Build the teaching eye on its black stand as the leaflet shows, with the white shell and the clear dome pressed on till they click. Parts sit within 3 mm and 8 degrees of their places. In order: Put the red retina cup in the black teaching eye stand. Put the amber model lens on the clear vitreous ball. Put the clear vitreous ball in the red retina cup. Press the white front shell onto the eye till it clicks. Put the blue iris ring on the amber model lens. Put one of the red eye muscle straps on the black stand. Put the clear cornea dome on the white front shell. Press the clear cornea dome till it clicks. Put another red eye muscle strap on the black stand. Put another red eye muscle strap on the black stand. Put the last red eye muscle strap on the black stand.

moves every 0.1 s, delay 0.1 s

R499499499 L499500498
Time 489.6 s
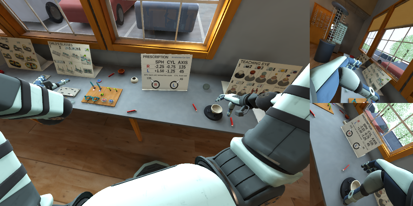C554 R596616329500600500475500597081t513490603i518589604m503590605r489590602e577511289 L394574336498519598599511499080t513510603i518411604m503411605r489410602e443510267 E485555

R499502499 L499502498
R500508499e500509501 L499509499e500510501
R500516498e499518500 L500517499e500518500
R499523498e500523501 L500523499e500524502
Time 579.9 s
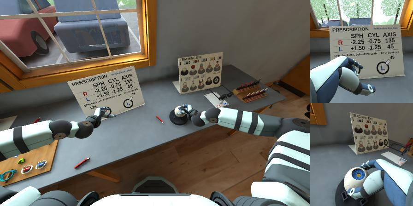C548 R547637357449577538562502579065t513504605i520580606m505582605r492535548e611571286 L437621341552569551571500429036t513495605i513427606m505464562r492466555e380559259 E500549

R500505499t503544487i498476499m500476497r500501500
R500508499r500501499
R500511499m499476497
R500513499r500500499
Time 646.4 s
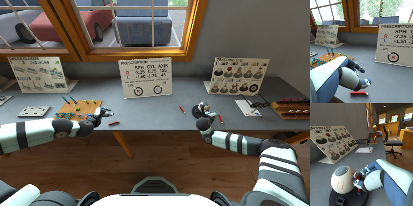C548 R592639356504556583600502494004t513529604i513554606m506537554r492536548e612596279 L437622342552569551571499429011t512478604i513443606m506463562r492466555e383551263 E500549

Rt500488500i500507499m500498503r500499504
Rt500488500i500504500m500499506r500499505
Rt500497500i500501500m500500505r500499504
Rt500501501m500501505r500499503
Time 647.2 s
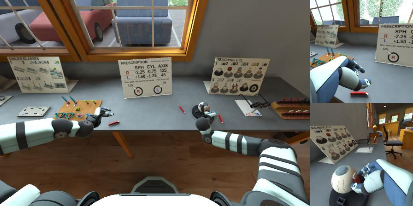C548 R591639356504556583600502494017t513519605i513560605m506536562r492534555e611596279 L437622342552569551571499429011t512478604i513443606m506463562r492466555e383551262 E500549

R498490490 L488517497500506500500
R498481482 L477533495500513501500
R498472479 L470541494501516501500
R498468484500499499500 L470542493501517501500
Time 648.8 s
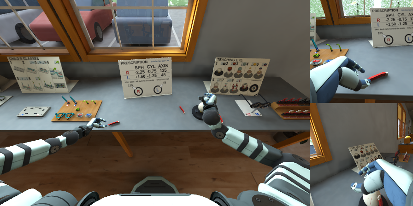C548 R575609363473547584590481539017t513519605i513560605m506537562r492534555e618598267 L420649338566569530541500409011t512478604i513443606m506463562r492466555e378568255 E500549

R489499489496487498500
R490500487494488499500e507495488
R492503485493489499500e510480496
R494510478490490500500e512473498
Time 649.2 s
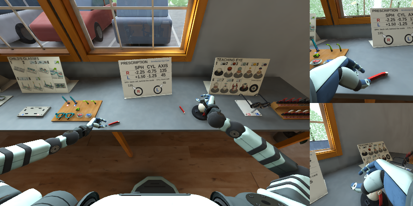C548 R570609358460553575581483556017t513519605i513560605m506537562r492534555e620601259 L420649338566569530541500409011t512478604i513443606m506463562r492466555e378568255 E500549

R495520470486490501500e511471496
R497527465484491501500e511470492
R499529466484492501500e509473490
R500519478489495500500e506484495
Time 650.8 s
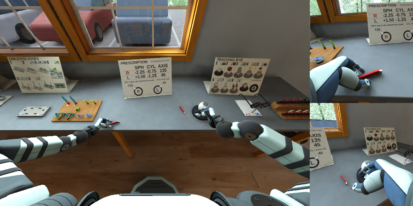C548 R567621341448568552571500571017t513519605i513560605m506537562r492534555e627584254 L426655342565570530541500409011t512478604i513443606m506463562r492466555e382569267 E500549

hold
Lt500499500i500503500
Lt500495500i500506500
hold
Lt500495500i501506500
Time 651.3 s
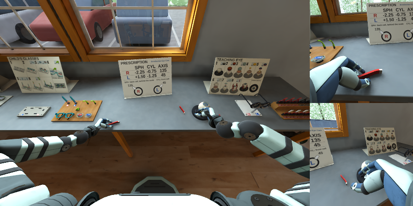C548 R567621342448568552571500571017t513519605i513560605m506537562r492534555e627584254 L426656342565570530541500409007t513475605i513447606m506463562r492466555e382569268 E500549

Lt500496500i501506500
Lt500496500i501506500
Lt500496500i501507499
Lt500495500
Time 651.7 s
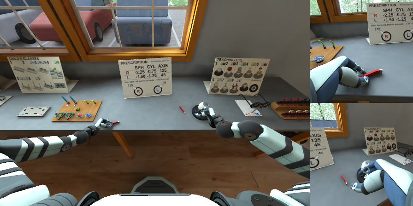C548 R567621342448568552571500571017t513519605i513560605m506537562r492534555e627584254 L426656342565570530541500409000t513470605i514453606m506463562r492466555e382569268 E500549

Lt500499499i500502499
Lt501494498i501506498m500500499r500500499
Lt501493497i501508497m500500497r500500497
hold
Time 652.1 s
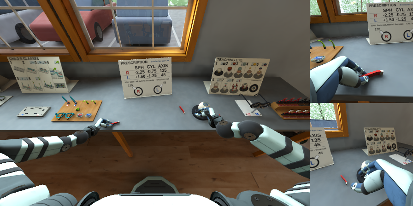C548 R567621342448568552571500571017t513519605i513560605m506537562r492534555e627584254 L426656342565570530541500409000t513469604i514455605m506463562r492466555e382569268 E500549

Lm500500497
Lm500500497r500500498
Lr500500498
R500497499 L500498499
R500483501 L500489499m500500497r500500498
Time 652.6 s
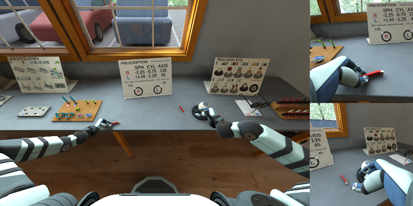C548 R567621342448568552571500571017t513519605i513560605m506537562r492534555e627584254 L426656342565570530541500409000t513469604i514456605m506463557r492466551e382569268 E500549

R500467502e497488516 L501479499500499500500
R501459502e497482519 L505469498500494499500
R501460502e495483519 L511461498500489499500m500499499r500499499
R501475501e498489512 L516455497500485499500
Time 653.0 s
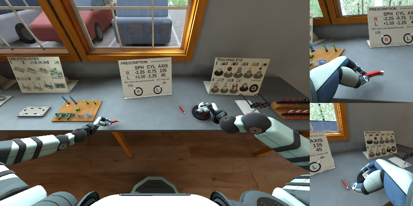C548 R567610343448568552571500571017t513519605i513560605m506537562r492534555e626580259 L427648342564569532544500410000t513469604i514456605m506463555r492466550e380566262 E500549

Re499496505 L519452497500483499500
L520452497500483499500
L519455498501484500500r500499499
L511471499501490500500e512473517
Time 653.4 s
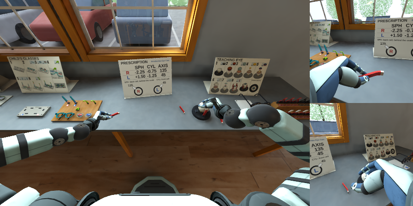C548 R568604343448568552571500571017t513519605i513560605m506537562r492534555e625577262 L435628341556568546564499423000t513469604i514456605m506462554r492465549e380559258 E500549

Le506489509
L500499499500499500500
hold
hold
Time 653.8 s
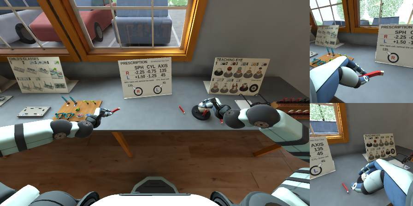C548 R568604343448568552571500571017t513519605i513560605m506537562r492534555e625577262 L437621341552568552571500429000t513469604i514456605m506462554r492465548e382553261 E500549

R501499499 L500500499
B503494500
B508484500
B514473500
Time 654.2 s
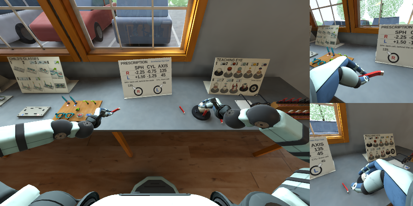C548 R568604343448568552571500571017t513519605i513560605m506537562r492534555e626577262 L437621342552568552571500429000t513469604i514456605m506462554r492465548e383553262 E500549

B519462501
B523453501
B526447501
B528444500
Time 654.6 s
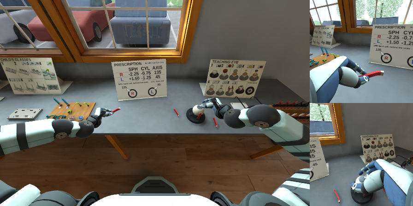C548 R568604344448568552571500571017t513519605i513560605m506537562r492534555e626577262 L438622342552568552571500429000t513469604i514456605m506462554r492465548e384552263 E500549

B529442500
B529442501
B527446501
B524452501
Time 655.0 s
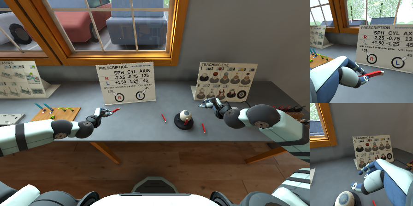C548 R568604343448568552571500571017t513519605i513560605m506537562r492534555e625577262 L437621341552568552571500429000t513469604i514456605m506462554r492465548e382553262 E500549

B521458500
B516468500
B511478500
B505490500
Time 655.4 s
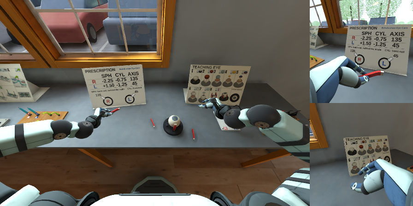C548 R567604343448568552571500571017t513519605i513560605m506537562r492534555e624576261 L436621341551568552571500429000t513469604i514456605m506462554r492465548e381553261 E500549

hold
hold
hold
hold
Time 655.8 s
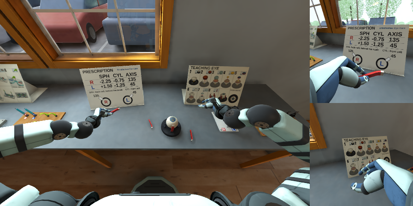C548 R567604343448568552571500571017t513519605i513560605m506537562r492534555e625577262 L437621341552568552571500429000t513469604i514456605m506462554r492465548e382553261 E500549

hold
hold
hold
hold
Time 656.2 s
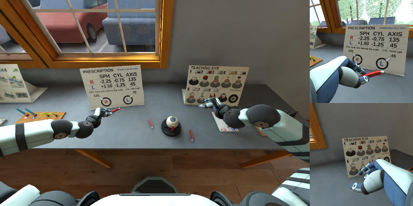C548 R568604343448568552571500571017t513519605i513560605m506537562r492534555e625577262 L437621341552568552571500429000t513469604i514456605m506462554r492465548e382553262 E500549

R487493500503493501500t500499500i500501501 L503491500499505495500
R476487502506486503500e503497492 L508482502498511490500
R471485503507483503500e504496493 L510479503497513487500
R469485503507482503500 L511481503497513487500
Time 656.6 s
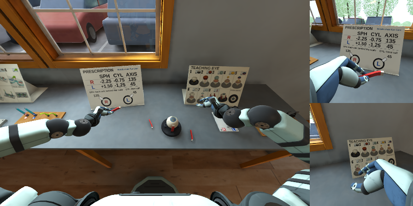C548 R563601344442565549564499577018t513518605i513561606m506537562r492534555e626576260 L439618342560565547565494424000t513469604i514456605m506462554r492465548e380554257 E500549

R470489503507482504500 L511486504498513487500
R471493504507482504500 L510492504498513487500
R471495504507483504500 L510494503497514487500
R470497503507483504500 L509496502497514488500
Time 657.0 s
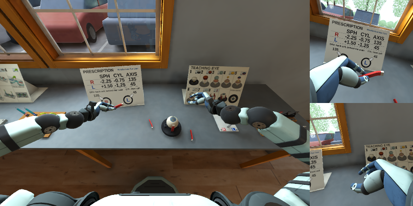C548 R549597346428558538542493591018t513518605i513561606m506537562r492534555e626577260 L444612343579553531547480414000t513469604i514456605m506462554r492465548e379557254 E500549

R470499503507482504500 L509498503498513488500
R471500504507482504500 L510499503498513487500
R471500504507483504500 L511500503497513487500
R470499504507483504500 L511501503497513487500
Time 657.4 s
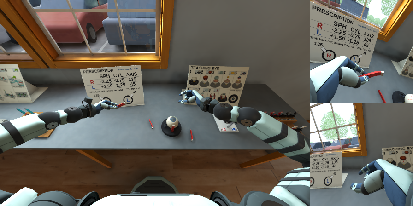C548 R536596347417551523518485597018t513518605i513561606m506537562r492534555e624581265 L449610344592538512525470408000t513469604i514456605m506462554r492465548e380557258 E500549

R470500503506483504500 L511501503498513487500
R470500503506483503500 L511501503498513488500
R470500503507483503500 L512501503497513488500
R470499504507483504500 L512501503497513487500
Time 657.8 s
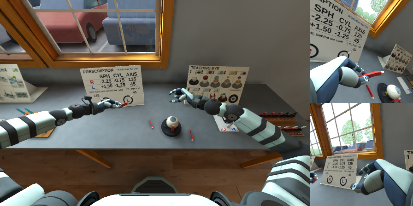C548 R523596348411545505494477597018t513518605i513561606m506537562r492534555e618586273 L454610345598520493500464407000t513469604i514456605m506462554r492465548e383558267 E500549

R470500504506483504500 L512501503498513487500
R470499504507483504500 L513501503498513487500
R470499504507483504500e472510527 L513501502497513487500
R469500503506483503500e469508527 L513501502497513487500
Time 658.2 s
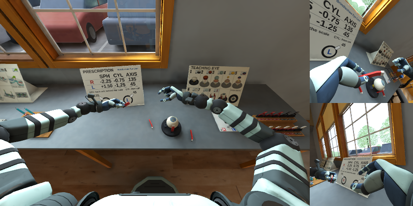C548 R510596350410540486471466590018t513518605i513561606m506537562r492534555e610590283 L459610347596501473475463411000t513469604i514456605m506462554r492465548e388565277 E500549

R469499503506483503500 L513501502498513487500
R470499503507483504500 L513501503498513488500
R469501502507484504500 L514501502497513488500
R469503499505486503500 L513500502497512488500
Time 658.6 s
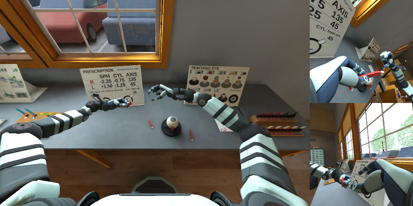C548 R497596351414538467452456576018t513518605i513561606m506537562r492534555e596592294 L464611348588483455452466419000t513469604i514456605m506462554r492465548e396580286 E500549

R470506493503492501500 L508501500498508492500
R473508488
R483506489500500500500
R494501495
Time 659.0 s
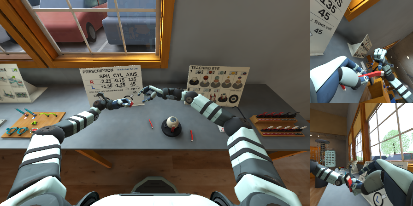C548 R484599349418538458443452567018t513518605i513561606m506537562r492534555e586593300 L466611348579472446439470427000t513469604i514456605m506462554r492465548e403591289 E500549

hold
hold
hold
hold
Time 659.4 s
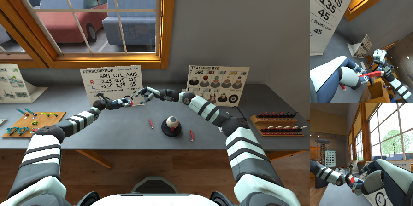C548 R482600348418538458444452567018t513518605i513561606m506537562r492534555e584593301 L466611348579472446439470426000t513469604i514456605m506462554r492465548e403591289 E500549

R502499498 L502498498
L502498498
hold
L501499498
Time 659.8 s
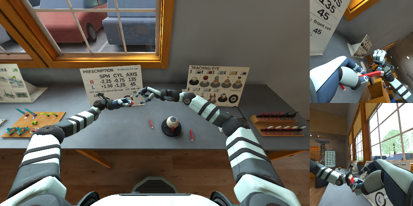C548 R483600348418538458444452567018t513518605i513561606m506537562r492534555e585593300 L467611348579472446439470426000t513469604i514456605m506462554r492465548e403591289 E500549

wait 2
R492502496501501498500t500503499i500497499
R483504494502502497500t500508498i500492498m500500499r500500499
R480506493501502498500t500502500i500497500m500500501r499500500e488506503
R484506493t500502500i500499500r499500500e489508502
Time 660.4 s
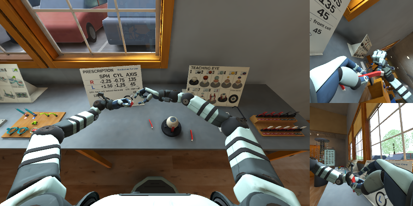C548 R479601347418540459443452567014t513521604i513558605m506537562r492534555e583593301 L467611348579472446439470426000t513469604i514456605m506462554r492465548e402591289 E500549

R491504494t500505499i501496499m500500499r500500498e493505501
Rt500499500i499500500m499500500r501500500e497501501
Ri500501500
Ri499503501m500500501
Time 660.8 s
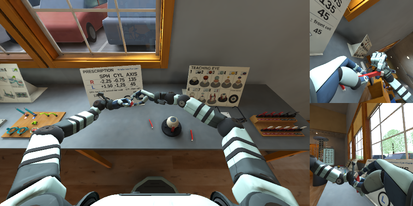C548 R474603346418541460444452568008t513525604i513554604m505536561r491534554e581595301 L467611348579472446439470426000t513469604i514456605m506462554r492465548e403591289 E500549

R501499499t500500501i500500501r500500501
Rt500504500i500496500
Rt500505500i500495500
Rt500505500i501494500
Rt500504500i501495500
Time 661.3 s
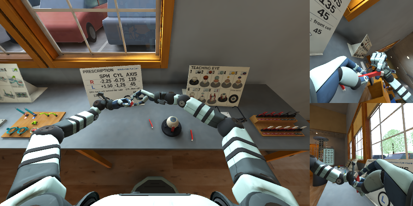C548 R474603346418541460444452568008t513525604i513554605m505536562r492534556e581595301 L467611348579472446439470426000t513469604i514456605m506462554r492465548e403591289 E500549

Rt500504500i501494500
Rt500501499i500497499
Rt500506498i500494498m500500499r500500499
Rt501507497i501493497m500500497r500500497
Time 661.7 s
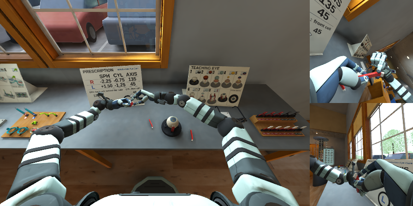C548 R474603346418541460444452568004t513527605i514550606m505536562r492534556e581595301 L467611348579472446439470426000t513469604i514456605m506462554r492465548e403591289 E500549

Rt501508498i501493498
Rm500500497
Rm500500497r500500498
Rr500500498
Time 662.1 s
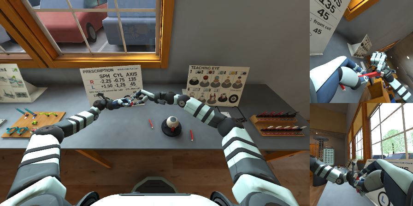C548 R474603346418541460444452568003t513528604i513550606m506537559r492534553e581595301 L467611348579472446439470426000t513469604i514456605m506462554r492465548e403591289 E500549

Lt501495499i501505499
Rm500500497r500500498 Lt500498500i500502500
Lt500501500i500500499
Li500500499
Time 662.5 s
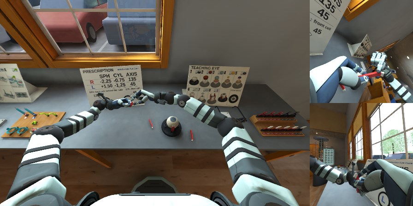C548 R474603346418541460444452568003t513528604i513550606m506537557r492534551e581595301 L467611348579472446439470426000t512469604i514455606m506462554r492465548e403591289 E500549

Rt500507498m500501499r500501499 Lt500501499i500499499
Li500497500
Lt500502499i499494499
Rr500501499 Lt501506500i499486499m500501502r500501502
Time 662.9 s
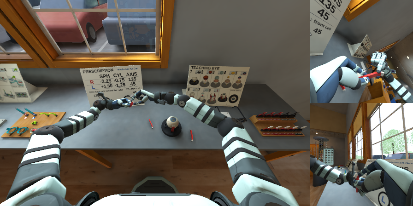C548 R474603346418541460444452568004t513528604i513550606m506537554r492534549e581595301 L467611348579472446439470426000t512472604i514457605m506462554r492465548e403591289 E500549

Lt501508501i499486498m500501504r500501504
Lt500506501i499490500m500502504r500501505
Lt500502501i499497501m500500502r500501505
Lt500499500m500500502
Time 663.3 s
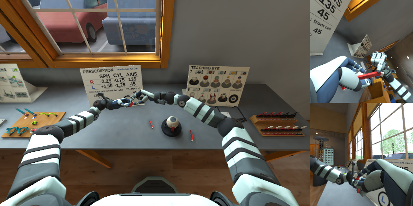C548 R474603346418541460444452568004t513528604i513550606m506538554r492535548e581595301 L467611348579472446439470426012t513479605i513443604m506464558r492466551e403591289 E500549

Lr500500502
Li500501500r500500501
Lm500500502
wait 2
R506496501 L487503507m499500502
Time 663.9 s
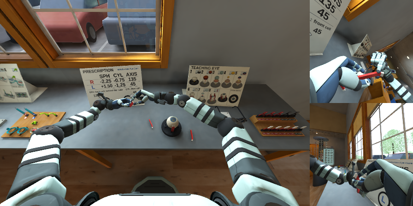C548 R474603346418541460444452568004t513528604i513550606m506538554r492535548e581595301 L467611348579472446439470426012t513478605i512443605m506464560r492466555e403591289 E500549

R512491503 L473507515501499501500
R517479503499502499500 L475507510501494505500
R519466499498504498500 L485501501502490509500
R524456494498505497500 L490496494503488512500
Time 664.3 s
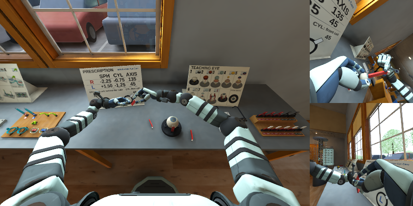C548 R478599347418541461444453569004t513528604i513550606m506538554r492535548e584592301 L459613352582475448443469424011t513478605i512443605m505464562r492466555e404594289 E500549

R529456491497506496500e526481491 L491496492503487513500
R536468490494510495500 L490497492503486513500
R541483490492514493500 L490498493503486513500
R546492488492515493500 L490499492503487513500
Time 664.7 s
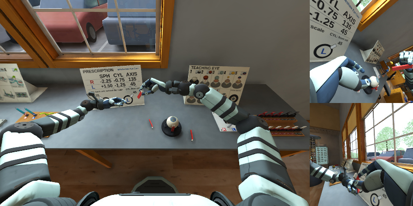C548 R490582345416544467450460577004t513528604i513550606m506538554r492535548e596585297 L455613351593492464464464414011t513478605i512443605m505464562r492466555e394575284 E500549

R549497487492515493500 L490498492503487513500
R550499487491515492500 L490497492502487513500e493466483
R550499487491515492500 L491497492502487514500e494469482
R549499487491515492500 L491498493503487514500e494474480
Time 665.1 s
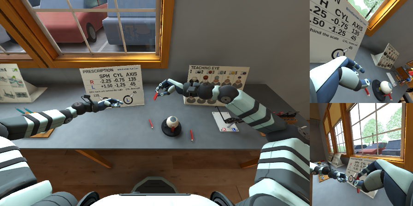C548 R510581341415549481465476591004t513528604i513550606m506538554r492535548e612578284 L450613349598511483488463408011t513478605i512443605m505464562r492466555e389559276 E500549

R549500487492516492500 L491498492503487513500e494479479
R546503488492515492500 L491497492503487512500
R542507489491515492500 L491497492503487513500
R537517490492512493500 L491498493502487513500
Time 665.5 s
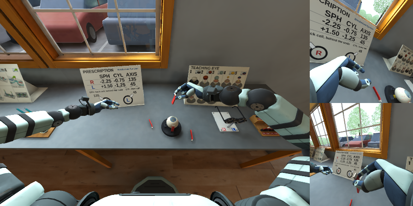C548 R530581336418557494485490598004t513528604i513550606m506538554r492535548e623572268 L446613347595530503513467407011t513478605i512443605m505464562r492466555e386550267 E500549

R531529492495509495500 L492498493502487513500
R522542495497506497500 L493498493503487513500
R514550497498504498500 L493498493503487513500
R509553497499502499500 L494500494503487512500
